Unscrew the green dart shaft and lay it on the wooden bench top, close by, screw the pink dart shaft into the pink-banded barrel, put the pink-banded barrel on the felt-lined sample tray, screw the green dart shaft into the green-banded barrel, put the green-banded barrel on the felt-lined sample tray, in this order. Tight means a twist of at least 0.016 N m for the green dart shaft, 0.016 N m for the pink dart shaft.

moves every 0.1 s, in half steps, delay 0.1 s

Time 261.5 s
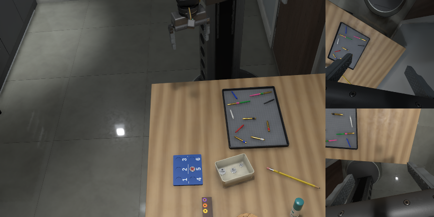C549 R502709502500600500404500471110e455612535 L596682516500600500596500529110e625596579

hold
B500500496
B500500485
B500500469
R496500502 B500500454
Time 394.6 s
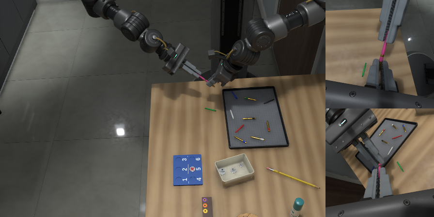C549 R509743495576558470441541430004e414696562 L518750492447582522538500593006e612677497

R500500500586566466500e501510501
R500500500586564466500
R500500500581560467510
R500498500552538478509
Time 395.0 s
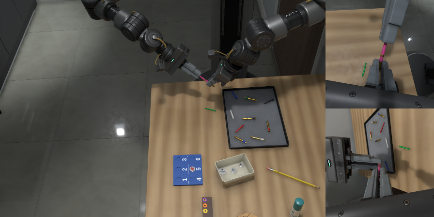C549 R509743495576558469440580501004e414699562 L518750492447582522538500593006e612677497

R500498500518514493500
hold
R501500501500500500500
hold
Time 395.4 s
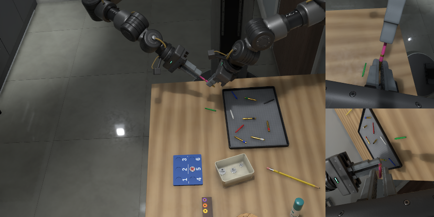C549 R509742495576558470450581530013e414700563 L518750492447582522538500593006e612677497

hold
hold
R500500500465474514500
R500500500428448528500
R500500500413436533500
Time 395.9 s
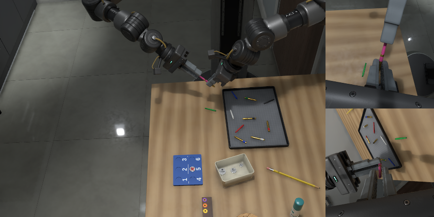C549 R509743495576557470446582519013e414700563 L518750492447582522538500593006e612677497

R499500501412434535500e496480499
R500498500413434536500
R500498500413434536500
R501500501414434534500
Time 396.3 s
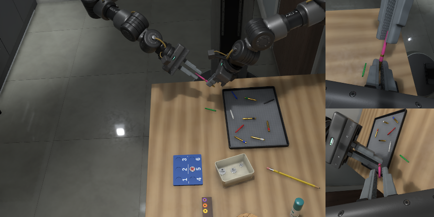C549 R509742495576557469437553443013e413696562 L518750492447582522538500593006e612677497

R500500500414436534500e498480496
R500500500413436533500
R500500500412434535500
R500500500412434535500
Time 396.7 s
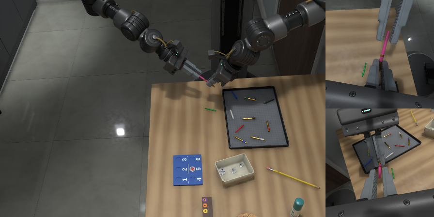C549 R509743495576557469469490405013e413693562 L518750492447582522538500593006e612677497

R501498501412434535500e499480499
R501500501414434534500
R500498500414436534500
R500500500413436533500
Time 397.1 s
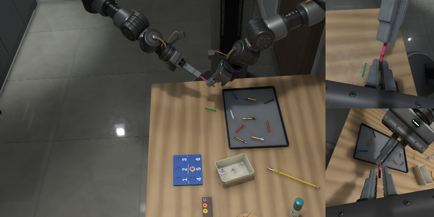C549 R509742495576557470523433429013e413689561 L518750492447582522538500593006e612677497

R500500500413436533500e500480497
R500500500412434535500
R500498500412434535500
R501500501414436534500
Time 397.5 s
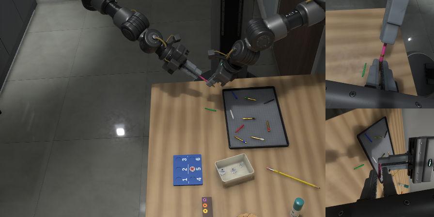C549 R509742495576557469560420500013e413686560 L518750492447582522538500593006e612677497

R500500500414436534500
R500500500412434535500
R500500500413434533500e503478494 Le500502500
R501500501414436534500
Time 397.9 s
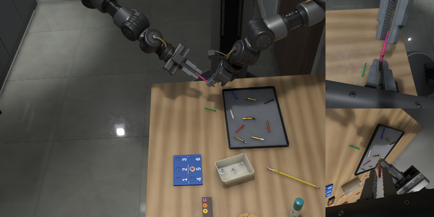C549 R509742495576557469558460571013e414683559 L518750492447582522538500593006e612677497

R500500500413436536500
R500500500412434535500
R500498500420438531500
R499500501450462521500
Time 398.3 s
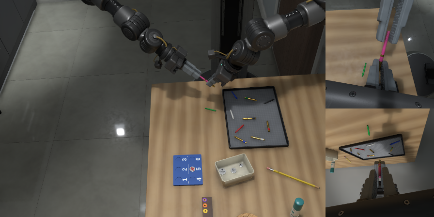C549 R509742495576557469518527595013e414679558 L518750492447582522538500593006e612677497

R500500500482486507500
hold
R500500500500500500487
hold
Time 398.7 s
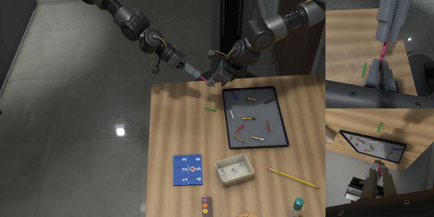C549 R509743495576558470499548588013e415678558 L518750492447582522538500593006e612677497

hold
hold
hold
hold
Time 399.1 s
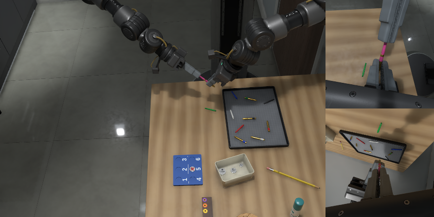C549 R509743495576557469499548588004e415678558 L518750492447582522538500593006e612677497

R500498500506504497500
R501498501535526486500e500502500 Le500498500
R501500501567550473500
R501500501583562466500
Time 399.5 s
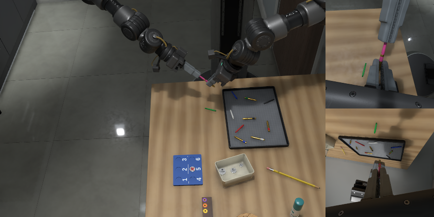C549 R509742495576558470513532594004e415678558 L518750492447582522538500593006e612677497

R500500500586566466500
R500500500588566465500e499514501
R500500500588566465500
R501500501586564466500
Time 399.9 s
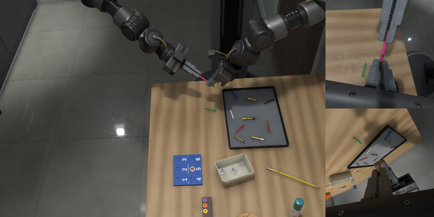C549 R509743495576557470556465575004e414682559 L518750492447582522538500593006e612677497

R501500501586564466500
R500500500587564467500e499512504
R500498500587564467500
R501500501587566467500
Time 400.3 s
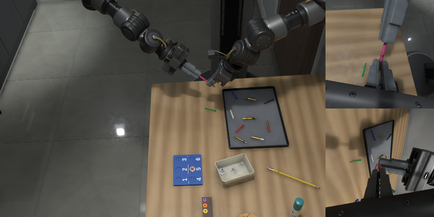C549 R509742495576557470562422508004e413686560 L517750492447582522538500593006e612677497

R501500501588566465500
R500498500587566464500e497514506
R500498500586566466500
R500500500587566464500
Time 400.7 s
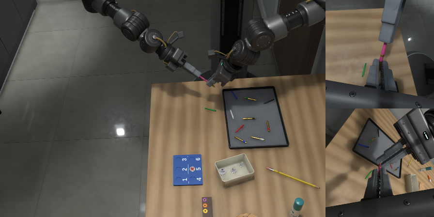C549 R509743495576557469527429435004e413689561 L518750492447582522538500593006e612677497

R501500501586564466500
R500500500586564466500e501510499
R500500500587564467500
R500498500588564465500
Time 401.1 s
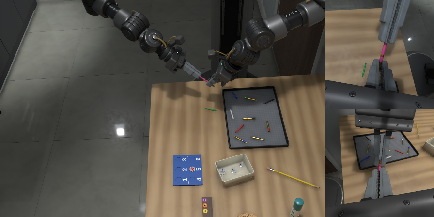C549 R509743495576557469474483405004e413692561 L518750492447582522538500593006e612677497

R501498501586564466500
R501500501587566464500
R500500500586566466500e500516506
R500500500586564466500
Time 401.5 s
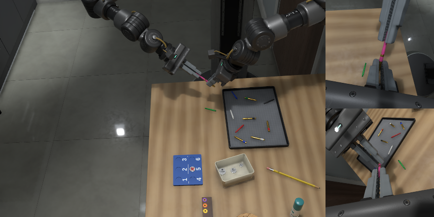C549 R509743495576557469438548438004e414696562 L518750492447582522538500593006e612677497

R500500500587564464500
R501500501587564464500e503512500
R500498500583562468510
R500498500552538480509
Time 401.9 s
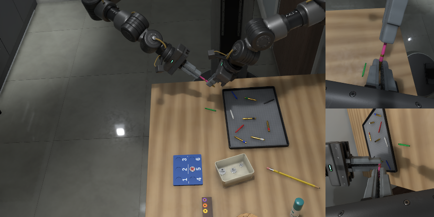C549 R509743495576557470443581511004e414699563 L518750492447582522538500593006e612677497

R501500501518514493500
hold
hold
hold
R500498500465474514500
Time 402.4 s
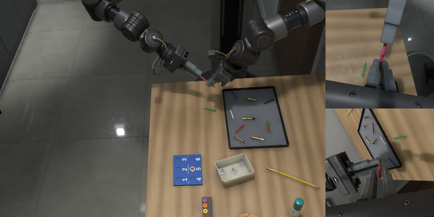C549 R509743495576558470450581530013e414700563 L518750492447582522538500593006e612677497

R500500500430446527500
R500500500413434533500
R500500500412434535500
R500498500412436535500e497478497
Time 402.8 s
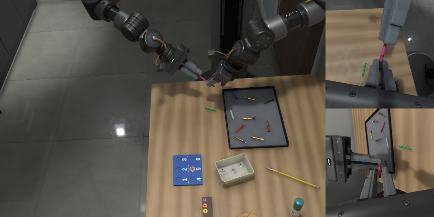C549 R509743495576557470436574479013e414699562 L518750492447582522538500593006e612677497

R500500500414436534500
R500500500414436534500
R500500500414436534500
R499500501414436534500
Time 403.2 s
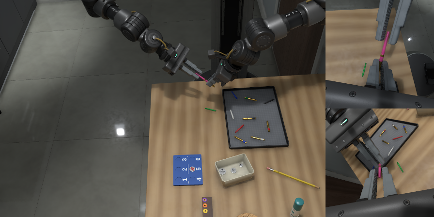C549 R509743495576557470449524417013e414695562 L518750492447582522538500593006e612677497

R500498500412434535500e500480494
R501500501412434535500
R501498501414434534500
R500500500414436534500
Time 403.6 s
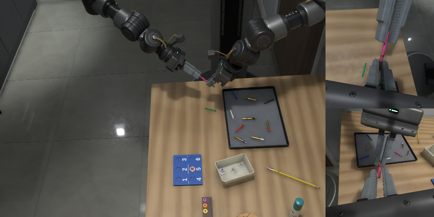C549 R509742495576557469496457410013e413691561 L518750492447582522538500593006e612677497

R500498500413436533500e499482499
R499502501413436533500
R500498500412434535500
R501500501414434534500
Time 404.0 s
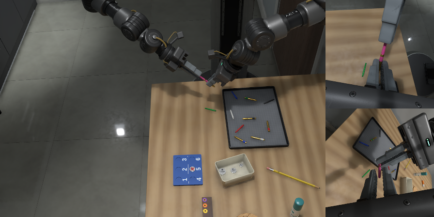C549 R509742495576557469545419462013e413688561 L518750492447582522538500593006e612677497

R501500501414436534500e501476496
R500502500412436535500
R500498500413436533500
R500498500414434534500
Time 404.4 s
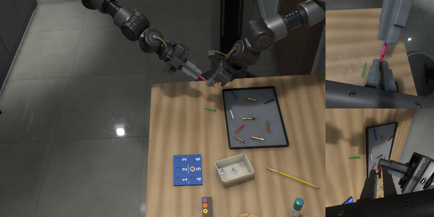C549 R509743495576557469565435539013e414684560 L518750492447582522538500593006e612677497

R500500500413434536500
R500500500412434535500e504478493
R500500500414436534500
R500500500413434533500
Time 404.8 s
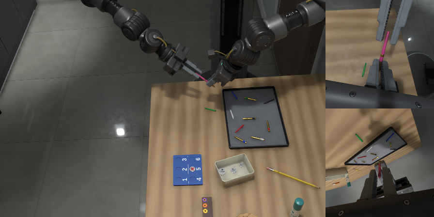C549 R509743495576557469542493590013e414681559 L518750492447582522538500593006e612677497

R501500501414434534500
R500500500413434536500
R500498500420440531500
R500500500448462520500
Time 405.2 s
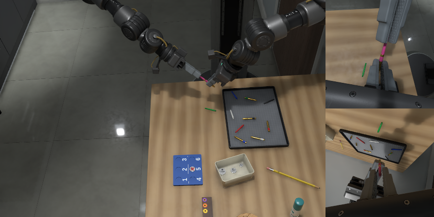C549 R509743495576558470491556583013e415677558 L518750492447582522538500593006e612677497

hold
hold
R499500501500500500487
hold
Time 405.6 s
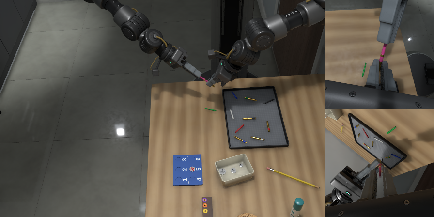C549 R509743495576557469473571565013e415676557 L518750492447582522538500593006e612677497

hold
hold
R500500500507504498500
R500500500536526485500e501500499 Le501500499
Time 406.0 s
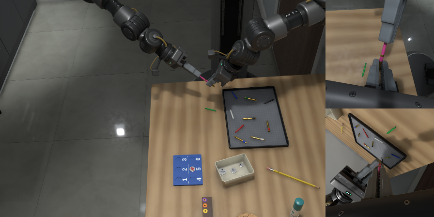C549 R509743495576557469473571565004e415676558 L518750492447582522538500593006e612677497

R500500500567550473500
R501500501584562467500
R501498501586566466500
R500500500587566467500
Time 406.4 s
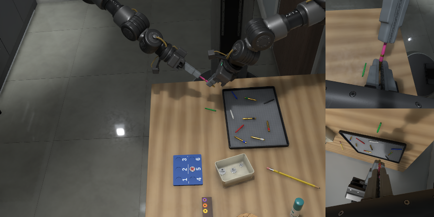C549 R509743495576557470506540591004e415678558 L518750492447582522538500593006e612677497

R500500500587564467500
R500500500587566464500e497514503
R501500501586566466500
R501500501587566467500
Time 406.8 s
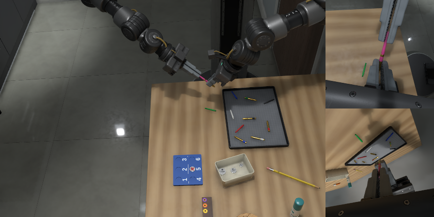C549 R509743495576557469552474581004e414682559 L518750492447582522538500593006e612677497

R501500501587564467500
R500500500587564464500
R500500500586564466500
R500500500587566467500e499514504
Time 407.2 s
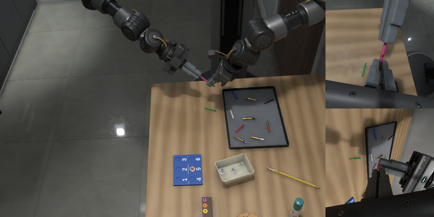C549 R509743495576557469564425518004e413686560 L518750492447582522538500593006e612677497

R501500501586564466500
R501500501587566464500e499514504
R501500501588564465500
R501498501588564465500
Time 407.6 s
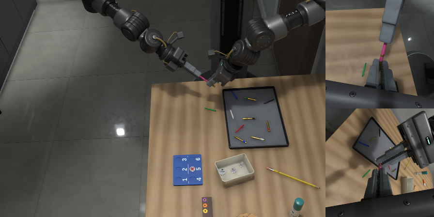C549 R509743495576557469533425442004e413689561 L518750492447582522538500593006e612677497

R503500500586564466500
R503500500586564466500e499512504
R500500500587564464500
R500498500588564465500
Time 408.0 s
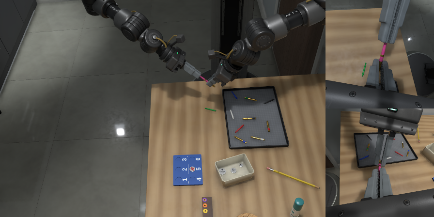C549 R509743495576557469481475405004e413693561 L518750492447582522538500593006e612677497

R500498500587564467500
R501500501587566467500
R501500501587566464500e501512501
R500500500587566464500
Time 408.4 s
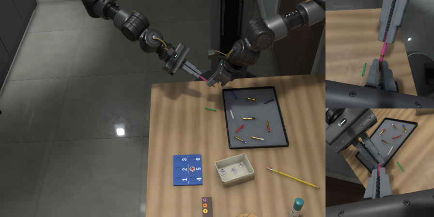C549 R509743495576558470441541430004e414696562 L518750492447582522538500593006e612677497

R500498500586564466500
R501500499586566466500
R503500500581562467510
R500500500550538479509
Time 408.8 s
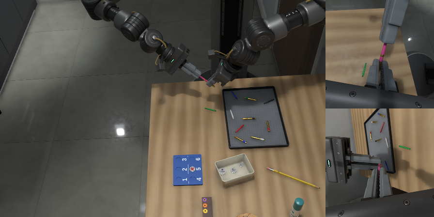C549 R509743495576558469440580501004e414699562 L518750491447582522538500593006e612677497

R500500500520514491500
hold
hold
hold
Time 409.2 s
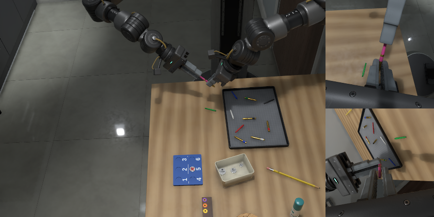C549 R509743495576557470451582530013e414701563 L518750492447582522538500593006e612677497

R501500501464474515500
R500500500428448528500e497482497
R500498500414434534500
R500498500413434536500
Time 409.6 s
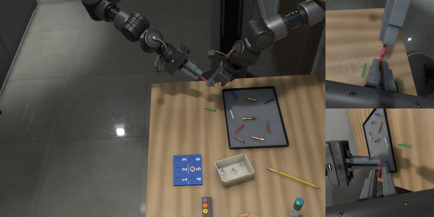C549 R509743495576557469437577490013e414700562 L518750492447582522538500593006e612677497

R500500500412434535500
R499500501412434535500e497480497
R499500501413434533500
R500498500412434535500
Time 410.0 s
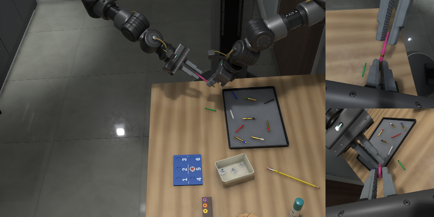C549 R509743495576557470445531422013e414696562 L518750492447582522538500593006e612677497

R500500500414436534500
R500498500414436534500
R501500501414436534500e500478494
R500500500413436533500
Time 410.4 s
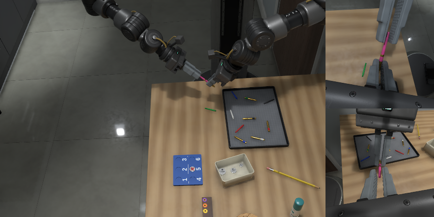C549 R509743495576557470489465407013e413693561 L518750492447582522538500593006e612677497

R500500500413434533500
R500500500412434535500
R501498501412436535500
R501500501413434536500e501478496
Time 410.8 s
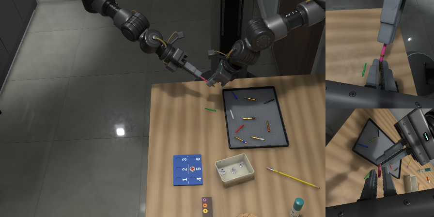C549 R509743495576557469540421453013e413689561 L518750492447582522538500593006e612677497

R500500500414434534500
R500500500413436533500
R500502500412436535500
R500500500412434535500e504478493
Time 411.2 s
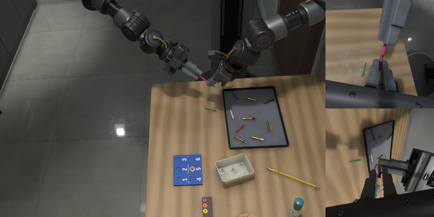C549 R509743495576557469565430530013e414686560 L518750492447582522538500593006e612677497

R500498500414434534500
R500498500414436534500
R501500501414436534500
R501500501413434533500
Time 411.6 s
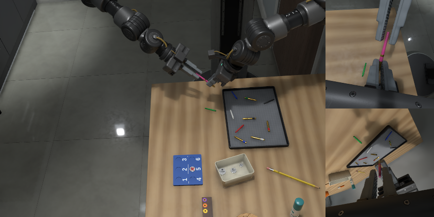C549 R509743495576558469547484587013e414682559 L518750492447582522538500593006e612676497

R500500500413434533500e506480494
R500500500420440531500
R500498500450462521500
R500498500480486509500
